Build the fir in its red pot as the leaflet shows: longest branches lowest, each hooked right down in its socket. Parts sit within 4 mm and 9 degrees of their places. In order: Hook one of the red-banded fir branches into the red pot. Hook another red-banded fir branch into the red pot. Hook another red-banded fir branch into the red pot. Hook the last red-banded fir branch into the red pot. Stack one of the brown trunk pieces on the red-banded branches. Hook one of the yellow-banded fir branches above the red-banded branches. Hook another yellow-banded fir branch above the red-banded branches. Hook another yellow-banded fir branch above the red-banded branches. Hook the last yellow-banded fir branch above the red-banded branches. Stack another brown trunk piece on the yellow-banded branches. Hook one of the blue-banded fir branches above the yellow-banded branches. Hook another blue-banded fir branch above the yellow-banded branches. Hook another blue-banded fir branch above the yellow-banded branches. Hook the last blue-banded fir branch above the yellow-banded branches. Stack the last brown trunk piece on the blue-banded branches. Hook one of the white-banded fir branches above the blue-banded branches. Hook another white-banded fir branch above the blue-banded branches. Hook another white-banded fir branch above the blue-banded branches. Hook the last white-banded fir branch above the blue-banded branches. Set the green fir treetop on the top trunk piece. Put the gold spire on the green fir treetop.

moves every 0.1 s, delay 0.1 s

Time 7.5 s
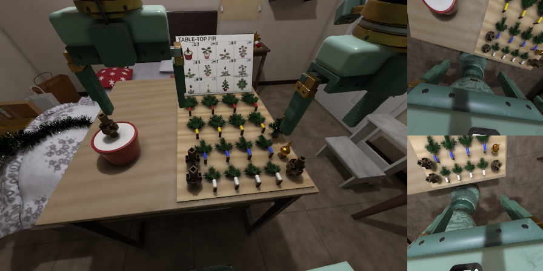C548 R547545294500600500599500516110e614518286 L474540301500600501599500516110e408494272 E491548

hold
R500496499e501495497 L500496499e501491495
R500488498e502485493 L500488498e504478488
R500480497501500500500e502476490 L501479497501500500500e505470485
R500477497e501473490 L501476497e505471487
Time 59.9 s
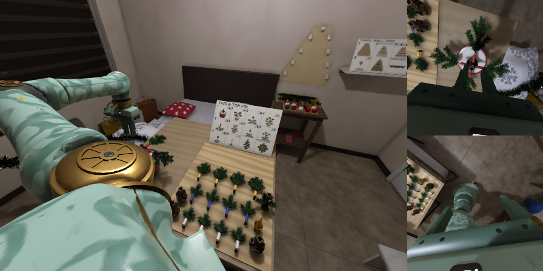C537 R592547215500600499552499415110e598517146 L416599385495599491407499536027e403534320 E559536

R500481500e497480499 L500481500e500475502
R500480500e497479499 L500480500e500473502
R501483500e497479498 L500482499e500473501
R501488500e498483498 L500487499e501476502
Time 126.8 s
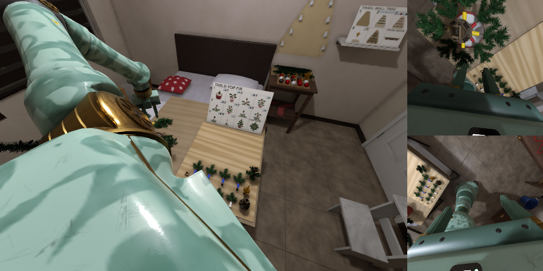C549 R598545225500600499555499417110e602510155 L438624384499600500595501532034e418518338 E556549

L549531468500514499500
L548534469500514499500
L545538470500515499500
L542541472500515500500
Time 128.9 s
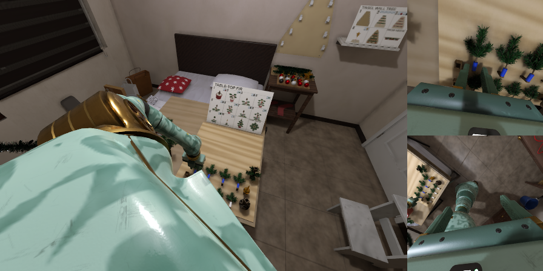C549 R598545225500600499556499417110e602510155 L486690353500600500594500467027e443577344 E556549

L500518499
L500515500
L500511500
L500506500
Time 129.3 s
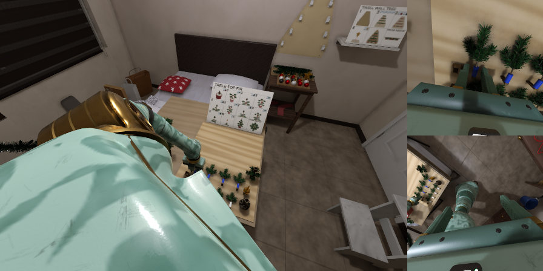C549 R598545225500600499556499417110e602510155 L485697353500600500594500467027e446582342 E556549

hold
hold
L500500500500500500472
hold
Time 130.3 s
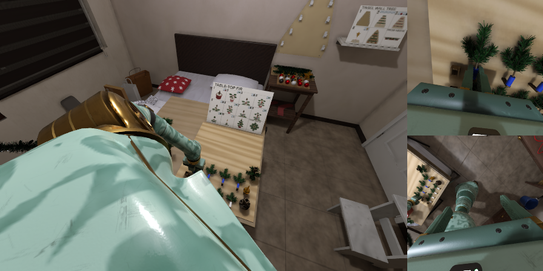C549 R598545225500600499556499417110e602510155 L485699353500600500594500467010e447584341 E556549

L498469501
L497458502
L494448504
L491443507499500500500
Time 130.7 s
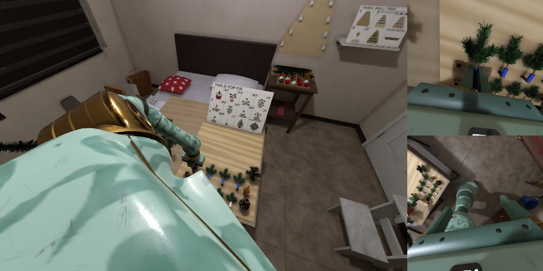C549 R598545225500600499555499417110e602510155 L485686354500600501594500467010e441574345 E556549

L487442511
L483443514
L478445518
L474448521
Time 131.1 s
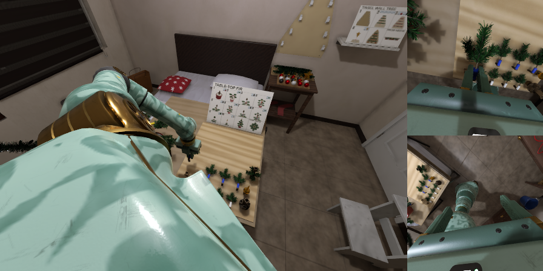C549 R598545225500600499555499417110e602510155 L480662358500600501594500467010e431554348 E556549

L471452524
L469454527500500500500
L466458530
L463462531e486468485
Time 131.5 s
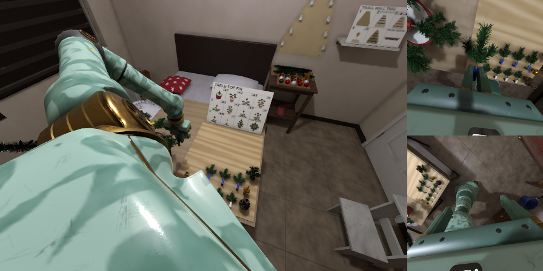C549 R598545225500600499556499417110e602510155 L468641368500600500594500467010e424533345 E556549

L460466533e487475485
L459469535501499499500
L458473536
L457475537
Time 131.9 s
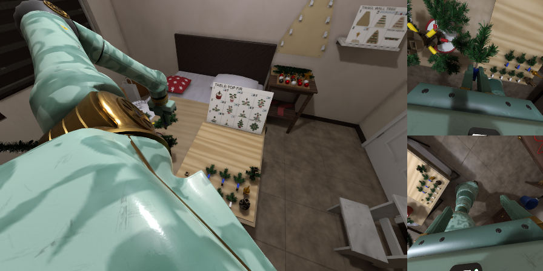C549 R598545225500600499556499417110e602510155 L451626382501600500595499467010e419521340 E556549

L456480537
L456483537
L460489533
L466494528
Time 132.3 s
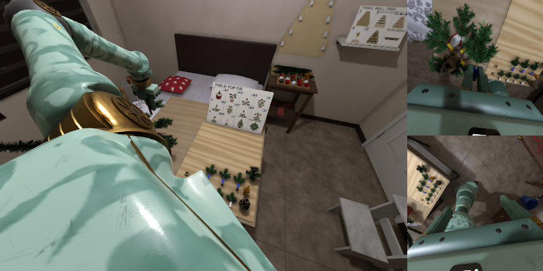C549 R598545225500600500556499417110e602510155 L432616397502600500595499468010e417522338 E556549

L477499519
L487502511501500501500
L494502505
hold
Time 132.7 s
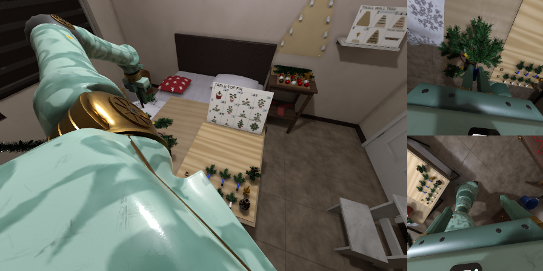C549 R598545225500600499556499417110e602510154 L422615406501600500595499468010e419528341 E556549

hold
hold
L499507498
L499515497500500501500
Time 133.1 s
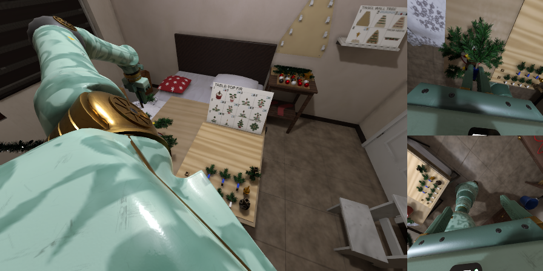C549 R598545225500600499555499417110e602510155 L421616406501600501595499468010e419528341 E556549

L499521497
L499523498500500501500
L499520499
L500515499
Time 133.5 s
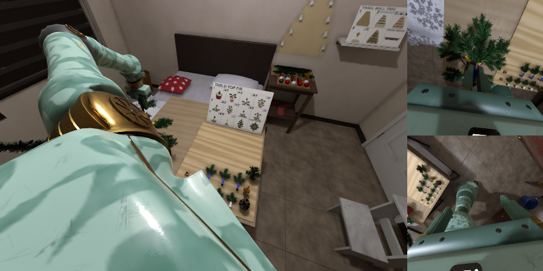C549 R598545225500600499556499417110e602510155 L421625405500600500595500468010e421532343 E556549

L500512499
L500511500
L499510500
L499508500
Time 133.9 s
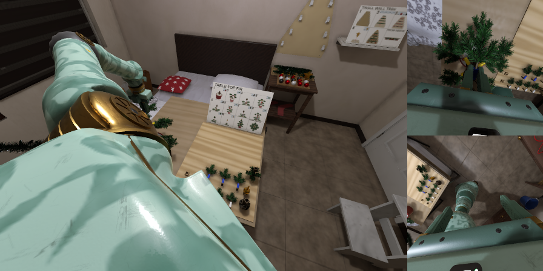C549 R598545225500600499556499417110e602510155 L421630405500600501595500468010e422535344 E556549

L500505500
L500502499
hold
hold
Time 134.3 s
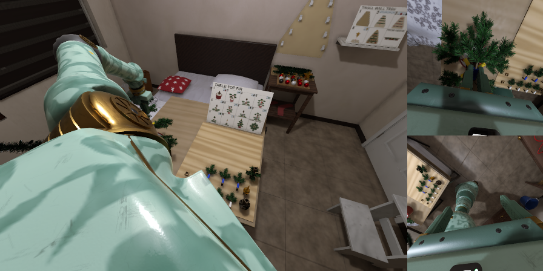C549 R598545225500600499556499417110e602510155 L421632405500600501595501468010e423537345 E556549

L499500500
hold
L500500500
hold
L500500500500500500518
L500501500
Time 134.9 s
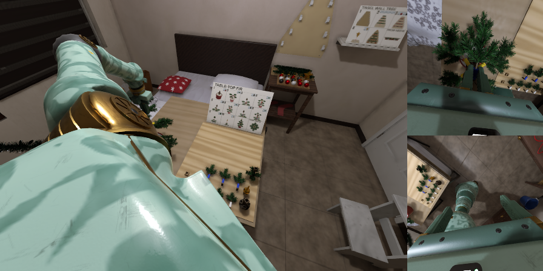C549 R598545225500600499555499417110e602510155 L421632405500600501595501468010e423537345 E556549

L500501499
hold
hold
hold
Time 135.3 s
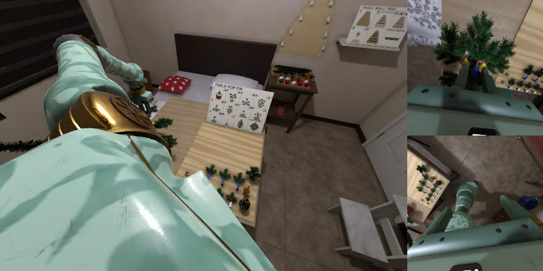C549 R598545225500600499555499417110e602510155 L421632405500600501595501468028e423537345 E556549

L500499500
L500494500
L500488500
L501479498
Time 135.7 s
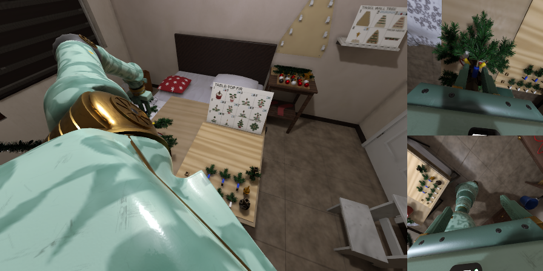C549 R598545225500600499556499417110e602510154 L421631405500600501595501468028e423536345 E556549

L503471497
L513471490
L525479482
L535494474
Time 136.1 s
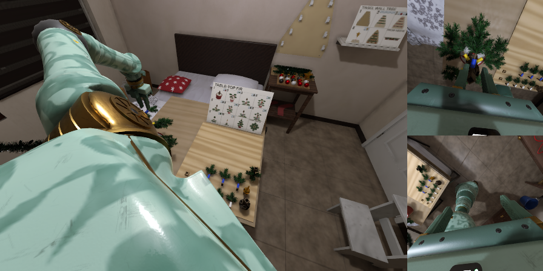C549 R598545225500600499556499417110e602510155 L423621403499600501595501468028e419528341 E556549

L543510469
L546522467
L545528468499500499500
L544531469
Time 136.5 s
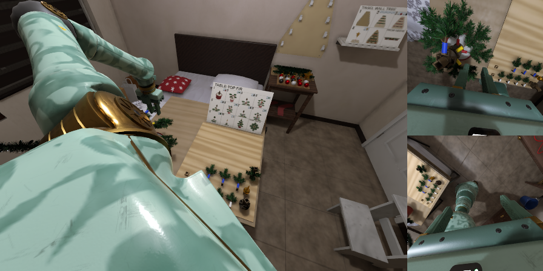C549 R598545225500600499555499417110e602510155 L440623392499600501595501468028e419522340 E556549

L542533470
L542535470499501500500
L541536470
L540537471
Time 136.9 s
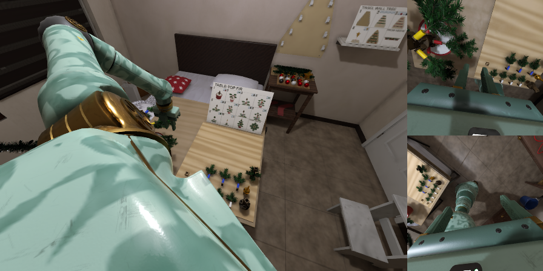C549 R598545225500600499556499417110e602510155 L459638379499600500594501467028e423530344 E556549

L539537471500500499500
L539538472
L538538472
L538539473
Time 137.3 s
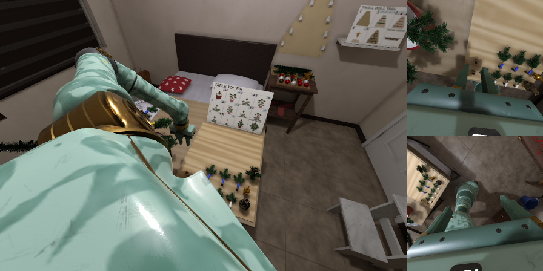C549 R598545225500600499556499417110e602510155 L476654367500600500594500467028e429547348 E556549

L538539474
L537540474500501500500e529545497
L536541474e532543494
L533538477
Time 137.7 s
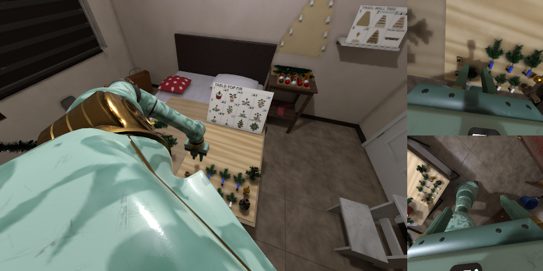C549 R598545225500600499555499417110e602510155 L492672355499600500594500466028e440568348 E556549

L527533480
L518525486
L510516492
L505508496
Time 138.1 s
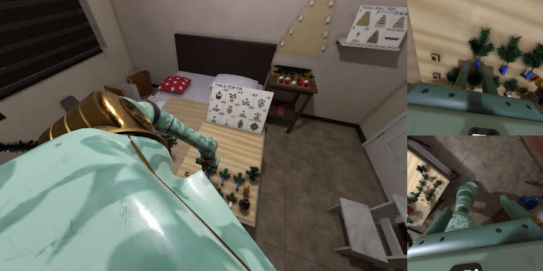C549 R598545225500600499556499417110e602510155 L504686347499600500594501466028e451582343 E556549

hold
hold
hold
hold
L499506500
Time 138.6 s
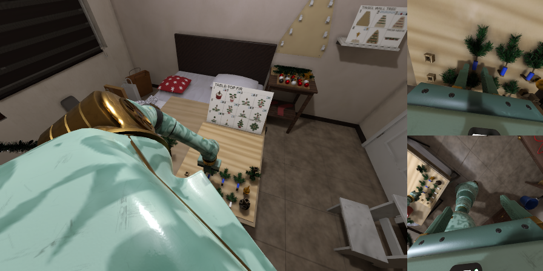C549 R598545225500600499556499417110e602510155 L505688346500600500594500466028e453584343 E556549

L500513500500499500500
L500517500
L500518500
L500516500500500499500
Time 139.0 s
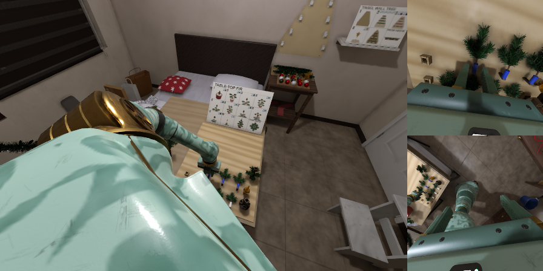C549 R598545225500600499555499417110e602510155 L505693346500600500594500467028e455587341 E556549

L500512500
hold
hold
L500500500
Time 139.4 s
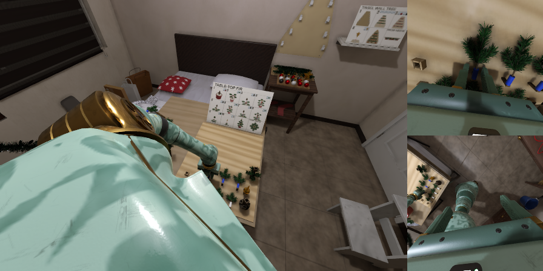C549 R598545225500600499555499417110e602510155 L505698346500600500594500467028e457590339 E556549

L499500500500500500472
hold
hold
hold
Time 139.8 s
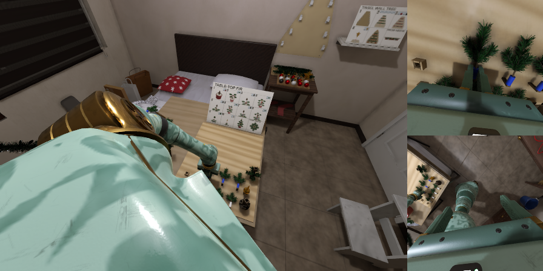C549 R598545225500600499556499417110e602510155 L505699346500600500594500467010e457590339 E556549

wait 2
L500492500
L499482500500501500500
L492467505500504500500
L484456509500508500500
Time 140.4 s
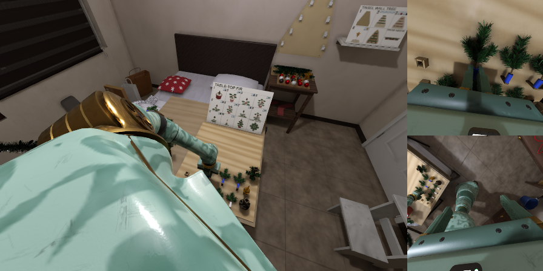C549 R598545225500600499556499417110e602510155 L505695346500600500594500466010e455588340 E556549

L474451515499515500500
L467451519499521500500
L463452522500525500500
L461453524500527500500
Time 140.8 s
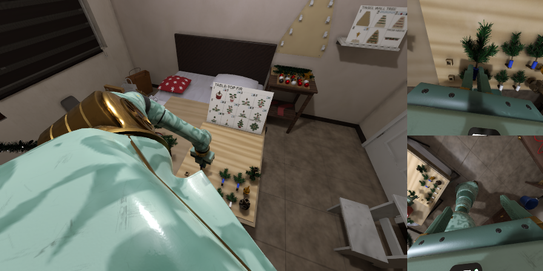C549 R598545225500600499556499417110e602510155 L495675352501600500585499448010e442571347 E556549

L459455525500527501500
L458456526500527500500
L457458526500527500500
L456459527500527500500
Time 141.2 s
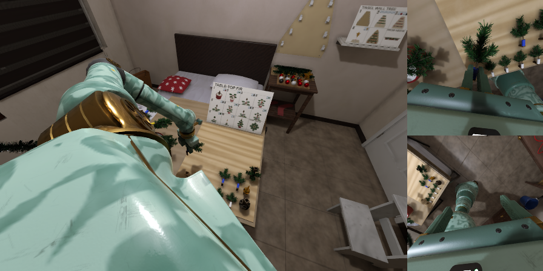C549 R598545225500600499555499417110e602510155 L478656363500600500559500419010e430549348 E556549

L455460528500527500500
L455461529500527500500
L455462528500527500500e485467484
L455462529501527500500e485474483
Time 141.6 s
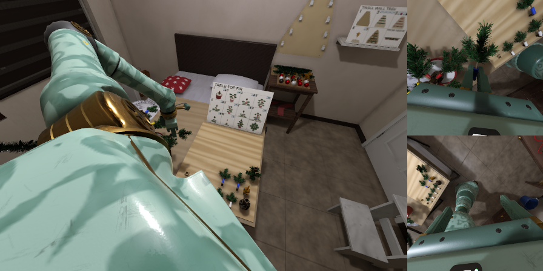C549 R598545225500600499555499417110e602510155 L459638374500600499522499402010e423529344 E556549

L454463528501527500500e486481484
L454466528500526500500e487488485
L459471525500522500500
L465477521500516501500
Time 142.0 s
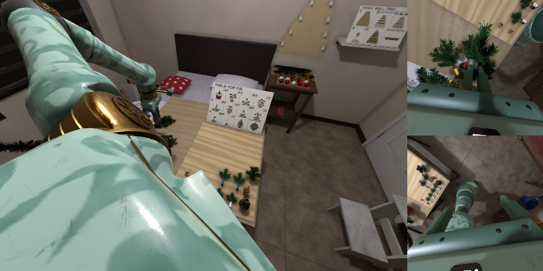C549 R598545225500600499556499417110e602510155 L439622386500600499483499401010e416520337 E556549

L475486516500510501500
L484493510
L493498504501501500500
L498499501
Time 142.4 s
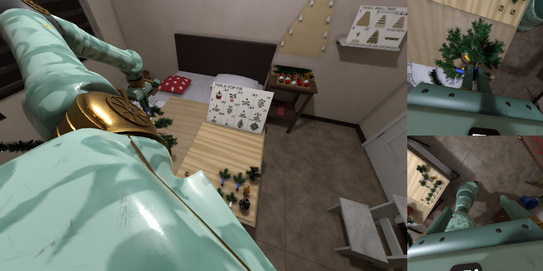C549 R598545225500600499555499417110e602510155 L428615393500600498468498405010e415520335 E556549

hold
hold
L499507501498500501500
L499515503497501502500
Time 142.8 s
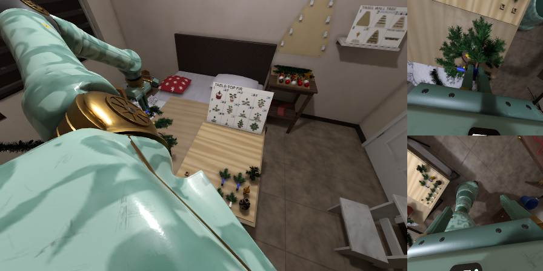C549 R598545225500600499555499417110e602510155 L427615393500600499468500405010e414520335 E556549

L499522503497501502500
L498524502498500502500
L498520500
L499514499
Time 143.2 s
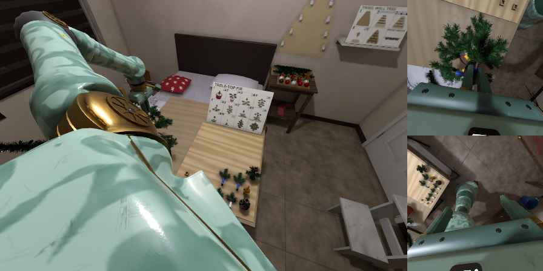C549 R598545225500600499556499417110e602510154 L427624394498600495467494406010e417527339 E556549

L499512499
L499511499
L499510499
L500508500
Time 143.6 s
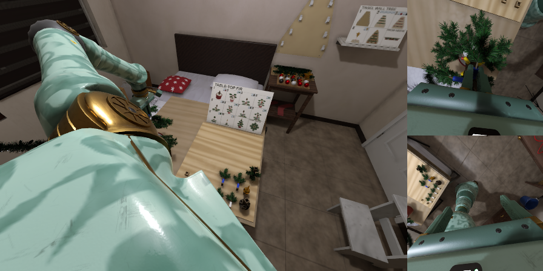C549 R598545225500600499555499417110e602510155 L427630394497600495467494406010e419530341 E556549

L500504500
L500502499
hold
hold
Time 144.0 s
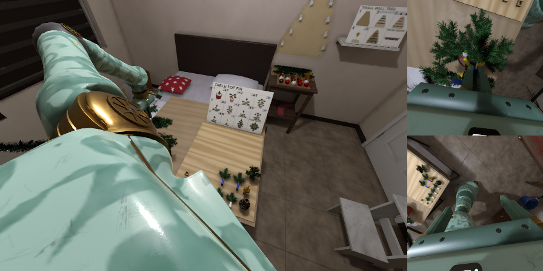C549 R598545225500600500555499417110e602510155 L426632394497600495467495406010e419531342 E556549

L499500501500500500500
hold
hold
hold
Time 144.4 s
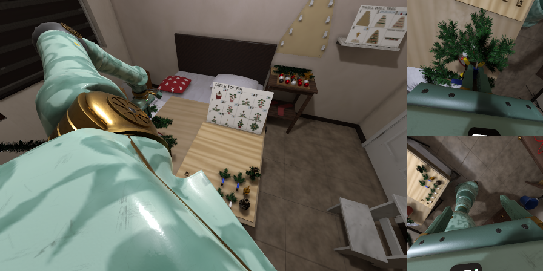C549 R598545225500600499556499417110e602510155 L426631394497600496467495406010e419531342 E556549

L500500500
hold
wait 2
L500500500500500500518
L500500499
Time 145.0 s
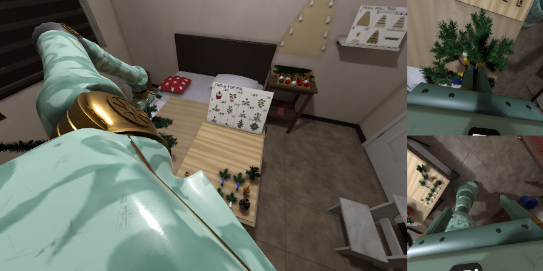C549 R598545225500600499556499417110e602510155 L426631394497600495467495406010e419531342 E556549

L500501499
L500501499
hold
hold
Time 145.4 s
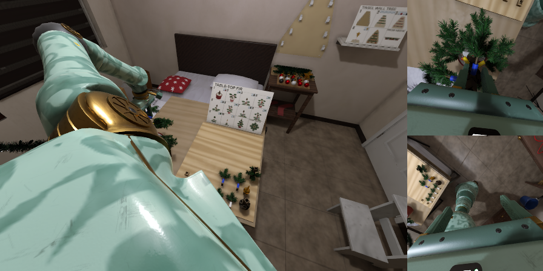C549 R598545225500600499556499417110e602510155 L426632394497600495467495406028e419531342 E556549

L500499500
L500495500
L501488500
L502479499
L503470498
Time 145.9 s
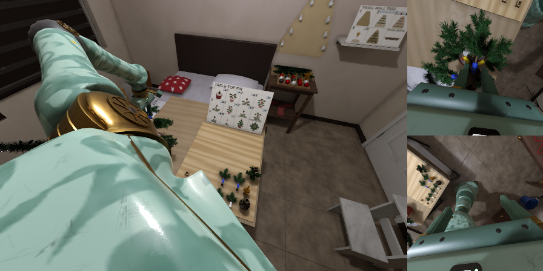C549 R598545225500600499555499417110e602510155 L427628394497600495467495406028e419530341 E556549

L513467493499497499500
L526469485499493499500
L538481477499488500500
L548496472499483501500
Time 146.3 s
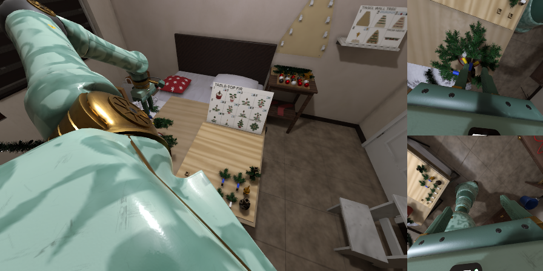C549 R598545225500600499556499417110e602510155 L434616390498600495474495404028e416521337 E556549

L552509470500480500500
L552517470500479500500
L551522470499479500500
L549525471499479500500
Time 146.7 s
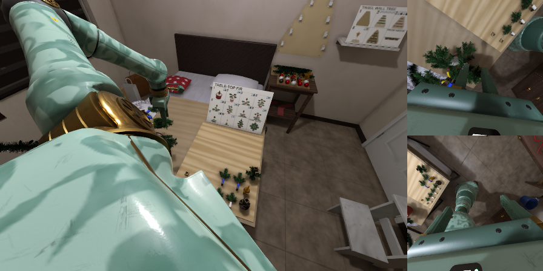C549 R598545225500600499556499417110e602510155 L456620378498600495503496400028e419518339 E556549

L548527472500479500500
L547529472500479500500
L547532473500478500500
L546533474501478500500
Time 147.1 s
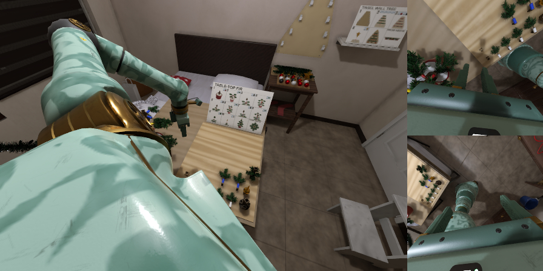C549 R598545225500600499556499417110e602510155 L477632366499600495533496406028e425530346 E556549

L544534475501479500500
L543535475501479500500
L542537475501478500500
L541538476501478500500e531551498
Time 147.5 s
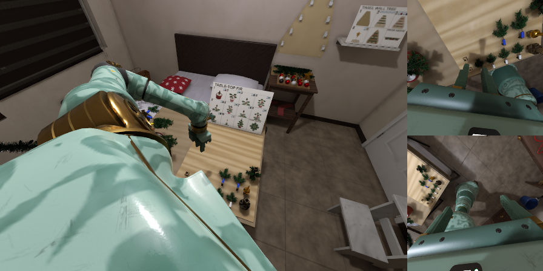C549 R598545225500600499556499417110e602510155 L496648356500600497561498421028e433554349 E556549

L540540477501479500500
L539541479501479500500
L536544479501479500500
L533546481502479500500
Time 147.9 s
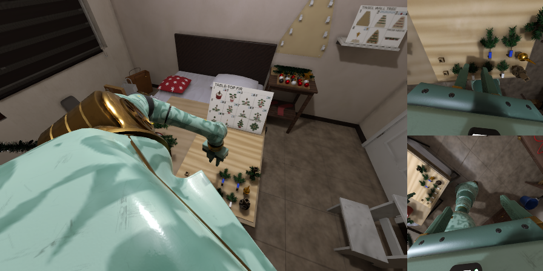C549 R598545225500600499556499417110e602510155 L513666346500600498583499444028e447575346 E556549

L527544484501482500500
L520540488501487500500
L511532494501493500500
L504522498501497500500
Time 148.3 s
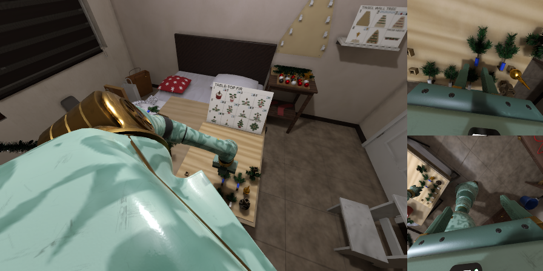C549 R598545225500600499556499417110e602510155 L524684340500600499593500464028e461591338 E556549

L500512500
hold
L499501500
hold
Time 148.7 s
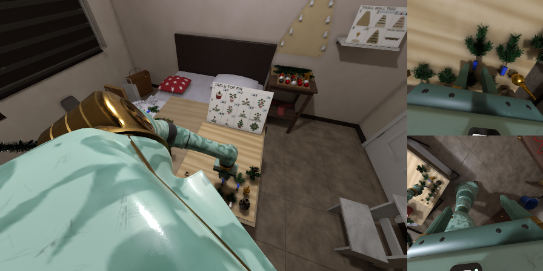C549 R598545225500600499556499417110e602510155 L525688339500600500594500465028e464595335 E556549

hold
hold
L500506501500499500500
L500513501
L501517500500499499500
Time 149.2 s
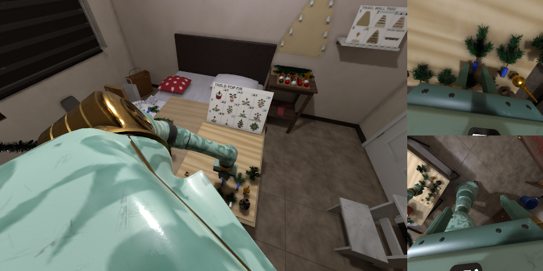C549 R598545225500600499556499417110e602510155 L525690340500600500594500466028e464595335 E556549

L500517500
L500515499
L500512500
L500507500
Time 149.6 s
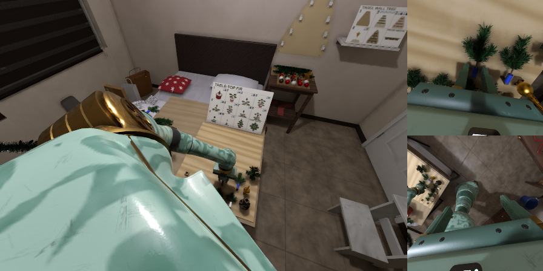C549 R598545225500600499555499417110e602510155 L525697339501600500594499467028e467598331 E556549

hold
hold
L500499499500500500472
hold
